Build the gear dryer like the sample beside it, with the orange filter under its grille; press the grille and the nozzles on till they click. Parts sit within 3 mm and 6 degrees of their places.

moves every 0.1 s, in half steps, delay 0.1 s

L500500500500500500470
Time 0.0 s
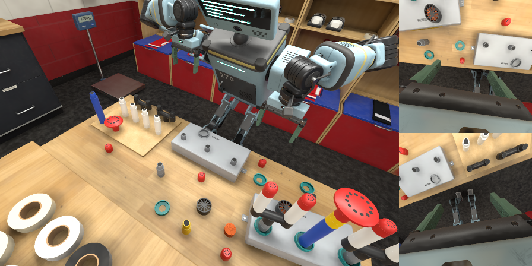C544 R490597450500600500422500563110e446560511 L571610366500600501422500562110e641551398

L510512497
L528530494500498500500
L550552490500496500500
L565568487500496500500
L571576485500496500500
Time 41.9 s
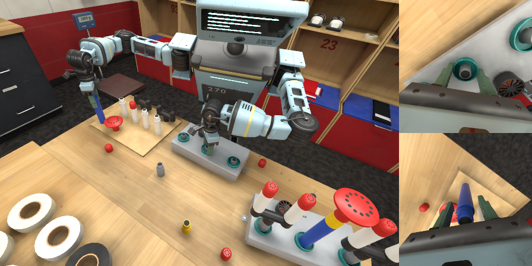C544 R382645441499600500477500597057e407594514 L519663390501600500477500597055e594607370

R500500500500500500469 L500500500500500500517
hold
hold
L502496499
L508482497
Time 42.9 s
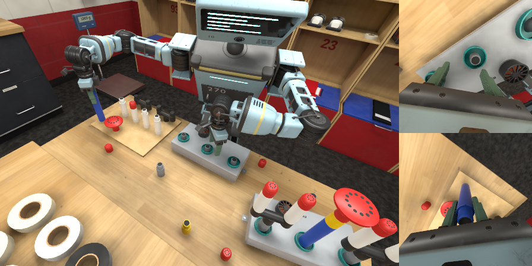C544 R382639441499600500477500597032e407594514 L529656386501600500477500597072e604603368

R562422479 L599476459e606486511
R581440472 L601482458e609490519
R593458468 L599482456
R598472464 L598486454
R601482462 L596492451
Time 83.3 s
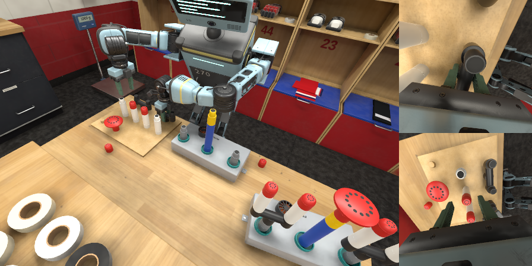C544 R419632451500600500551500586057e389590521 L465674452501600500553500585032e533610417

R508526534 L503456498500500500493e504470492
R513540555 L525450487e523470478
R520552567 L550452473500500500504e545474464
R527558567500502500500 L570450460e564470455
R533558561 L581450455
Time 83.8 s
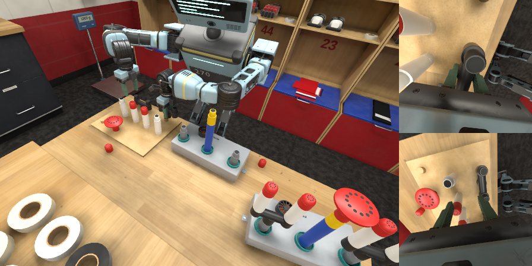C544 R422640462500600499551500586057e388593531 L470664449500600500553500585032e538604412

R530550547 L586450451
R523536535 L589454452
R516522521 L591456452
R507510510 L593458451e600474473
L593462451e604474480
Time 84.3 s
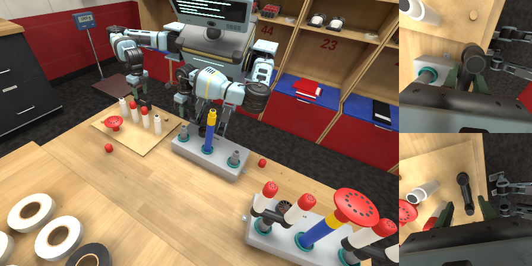C544 R429652474501600499552500585057e388597539 L493651436500600500553500585032e562598401

R500500500 L594464452e609480486
L595470454e608488494
L598474454e611492502
L597478453e614496510
L597482450e612496519
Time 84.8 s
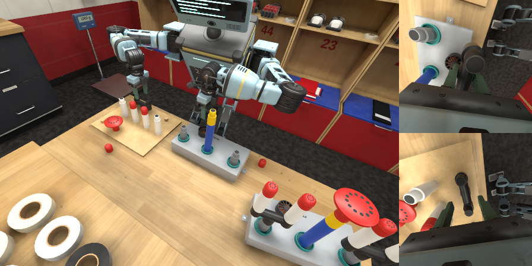C544 R429652474501600500552500585057e388597539 L519642423500600500553500585032e592593398

L591486442e609498526
L583492431e594506530
L565498417e569508526
L546498404e543504518
L520500396e511502504
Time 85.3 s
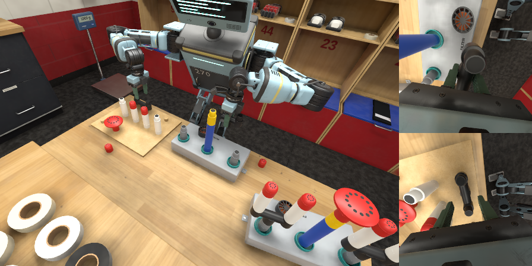C544 R429652474501600500552500585057e388597539 L542639406500600501553499585032e618594405

L500498390e485500494
L482498392e464498485
L470498395
L469498411
L473496433
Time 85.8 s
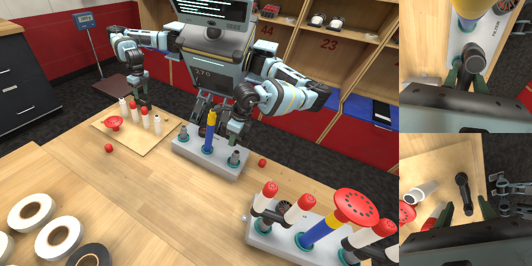C544 R429652474501600500552500585057e388597539 L542639377500600501553499585032e613594403

L481498462
L488498484
hold
L497498500500498500500
hold
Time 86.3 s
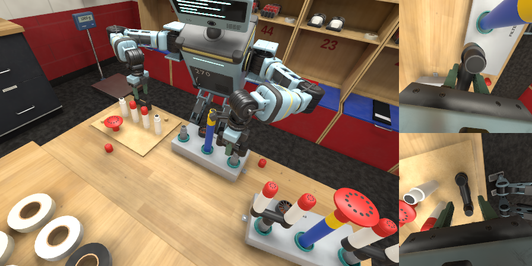C544 R429652474501600500552500585057e388597539 L538638367500600500553500585032e606594400

hold
hold
R500534500501502502500 L533508518
R500566500 L561516535
R501584502 L550520527
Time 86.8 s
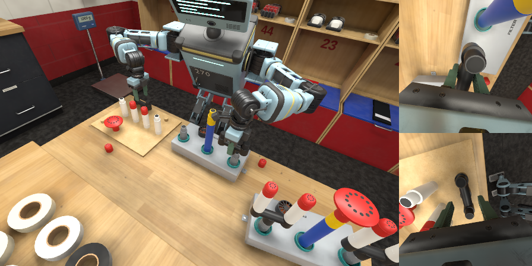C544 R429657474500600500553500585057e388598539 L542639370500600500553499585032e609594401

R501582502498500501500 L521520512
R498564501 L504530502e507506502
R499538498e499506496 L500538500e504508502
R500516500 L500532500
L500520500
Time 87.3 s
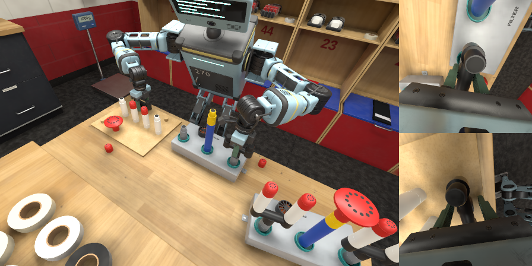C544 R429673474500600500553500585057e388604538 L547647373500600501553499585032e617597404

L500508500
L500504500
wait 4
R500500497
hold
hold
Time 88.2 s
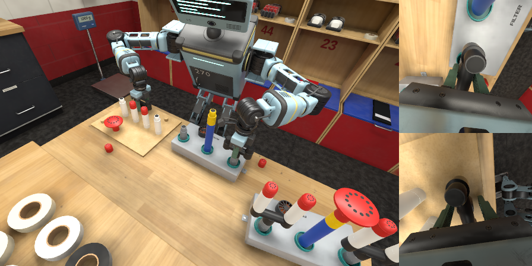C544 R429673474500600500553501585057e388603537 L547648373500600501553499585032e617598404

hold
R500500500500500500469 L500504500500500500525
L500502500
hold
L500494500
L500474500
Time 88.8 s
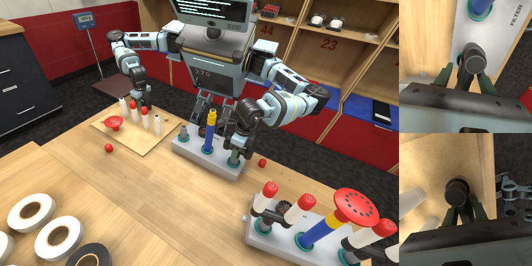C544 R429673474500600500553501585032e388603537 L547649373500600501553499585057e617598404

R500496500 L500454500
R500474500500500500493 L500434500
R502450496500500500504 L501426502
R523438480 L506442515
R544438462 L517468530e523482510
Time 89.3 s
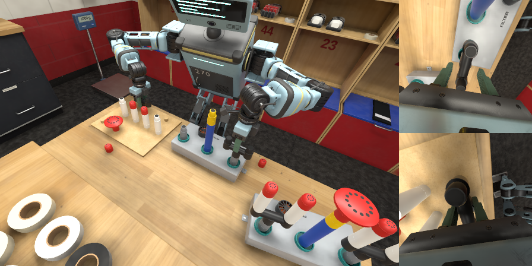C544 R430666473500600499553501585032e388602538 L547634373500600500553500585057e616594404

R562444446 L534492549
R572452436e515478386 L550506567
R579458432e525476379 L561518572
R580462430e534478382 L567528560
R582466429e540480390 L571548535
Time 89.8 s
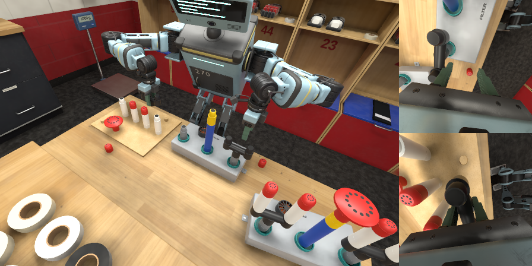C544 R448653458499600500553500585032e390597513 L559634388500600500553500585057e629593410

R581468428 L571564512
R581472428 L565574494
R581474428 L560580480
R581472428 L554580472
R580472426e573478421 L550580470
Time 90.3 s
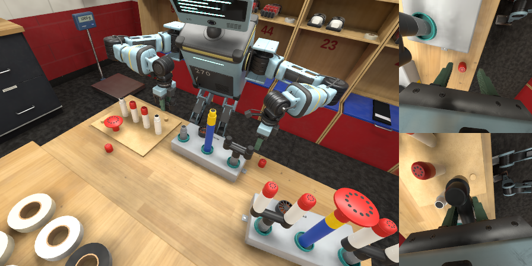C544 R470645438499600500553500585032e405592484 L576652389500600501553499585057e644598422

R578474424 L540566473
R575478427 L529550479
R565482437 L515530486
R549484451 L507512492
R529490471499498498500 L502502499
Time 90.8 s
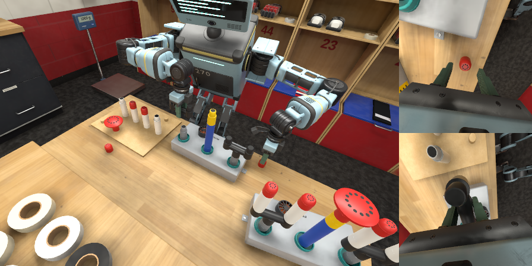C544 R490639420499600500553500585032e426588465 L584666383500600501553499585057e648601426

R512496489
R503500498
hold
hold
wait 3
R497506462501500502500 L500518500
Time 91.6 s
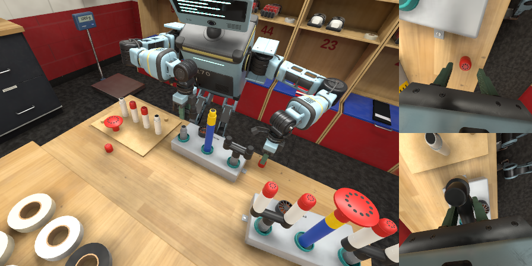C544 R492638417500600500552500585032e430588462 L584666383500600501553499585057e648601426

R496512431 L500536500
R500518443 L502548499
R501520474 L502548499
R499528496 L498534501
R498538501 L498518501
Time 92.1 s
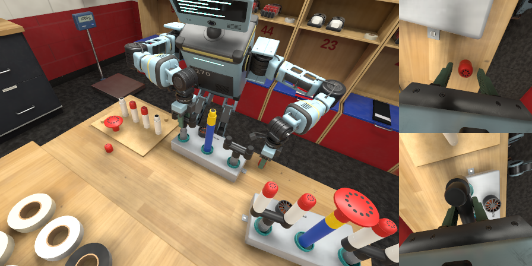C544 R492641406499600501552500585032e436590459 L585675383500600501552499585057e647604425

R500534500 L500508500
R502520499
R500508500
L500500500
hold
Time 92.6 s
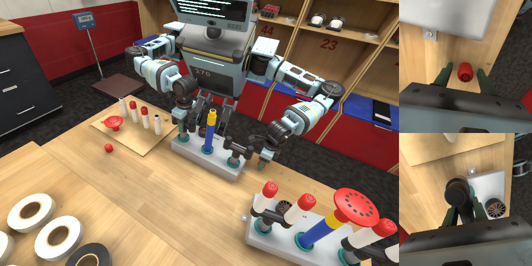C544 R492648406499600500552500585032e436594459 L585678383500600501553499585057e646604425

hold
R500500500501500502540 L500500500500502500460
R500500500501500502540 L500500500500502500460
R500498500500498500540 L500500500500500500460
R500494500500500500540 L500500500500500500460
R500472500500500500540
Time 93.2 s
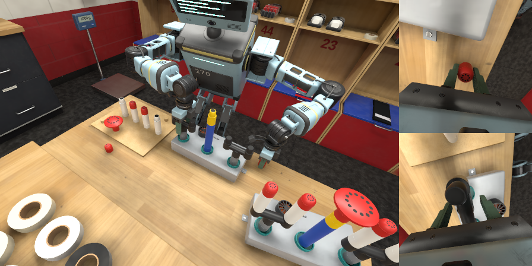C544 R492648406499600501552500586072e436593459 L585678383500600501553499585032e646604425

R500448500500500500531 L500496500
R500430500 L497474502
R497430502 L492448506
R480452507 L475430516
R456482515 L456424528
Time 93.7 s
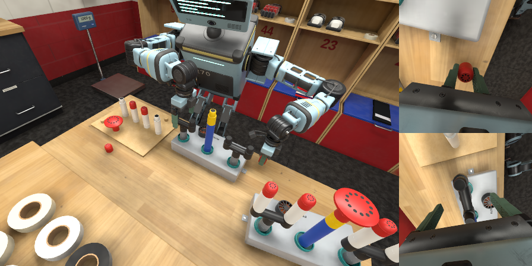C544 R491633407499600500552500586110e437587459 L583671384500600500553500585031e647603425

R426502525 L437432539e479484476
R404510532e421504548 L426444548e467484465
R395514533e419504555 L417458552
R394512529 L413468554
R394514522 L412476553
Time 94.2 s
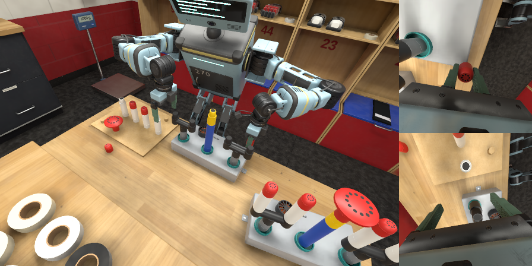C544 R469634414499600500552500585110e420586469 L564655396500600500553500585031e640600418

R392514516499500498500 L412480553
R390512507 L409482552
R388510501 L409484552
R389514498 L408488551e406492458
R393522500 L409490548e401490464
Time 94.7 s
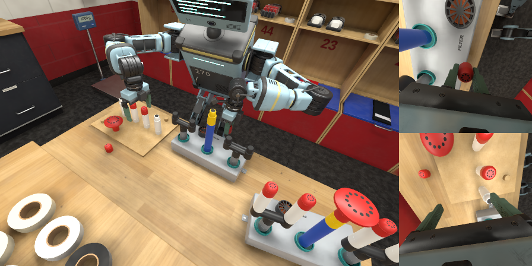C544 R439637416500600500552500585110e405590484 L540650410501600500553499585031e620599405

R398534511 L407490546e396492470
R402542523 L405492546e393492477
R409550535 L404492542
R417554539 L401492538
R434550539 L399492532
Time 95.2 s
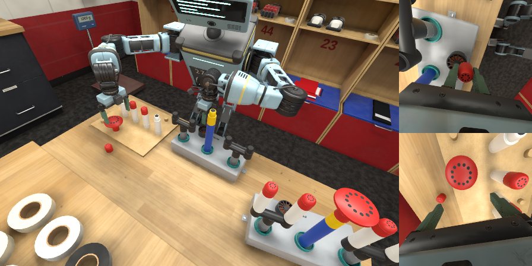C544 R413648422500600500552500585110e397595496 L515647422501600501553499585031e591597398

R452538533e483510540 L399492528
R474522522 L399492525
R490508510 L398492524
R497502502 L397492519e403486530
L396490515
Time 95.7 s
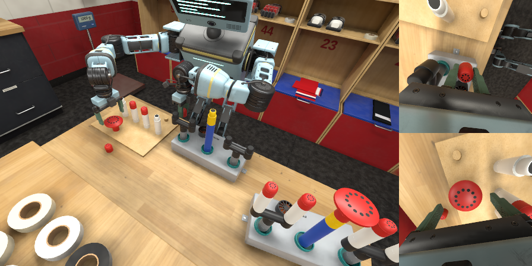C544 R404655428500600500552501586110e393598504 L487645429501600500553499585031e561596401

R500500500 L395488513
L400488512
L414490509
L436494505
L464496502
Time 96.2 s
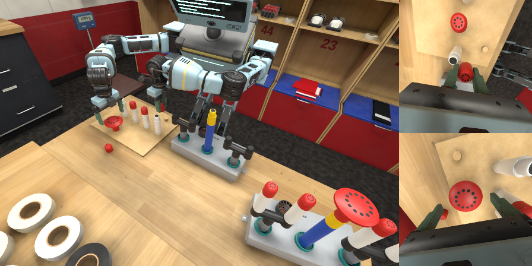C544 R403655428500600500552501585110e393598504 L462643433501600500553499585031e537593413

L484498499
L494498499
hold
hold
hold
hold
